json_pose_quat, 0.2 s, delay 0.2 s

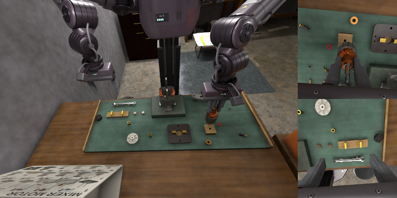R 467 -273 229, 0 0 -100, 4 -100 0, 80. L 531 150 167, 0 0 -100, 3 -100 0, 21. Base. Camera 879 -22 623, -66 -13 -74, -6 99 -13
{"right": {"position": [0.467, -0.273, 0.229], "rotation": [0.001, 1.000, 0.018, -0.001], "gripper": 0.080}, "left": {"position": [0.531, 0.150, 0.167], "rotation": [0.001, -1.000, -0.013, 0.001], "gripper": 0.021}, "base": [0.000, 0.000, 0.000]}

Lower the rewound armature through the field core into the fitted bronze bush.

{"right": {"position": [0.465, -0.274, 0.229], "rotation": [0.000, 1.000, 0.018, 0.000]}, "left": {"position": [0.489, 0.092, 0.241], "rotation": [0.001, -1.000, -0.012, 0.000], "gripper": 0.011}}
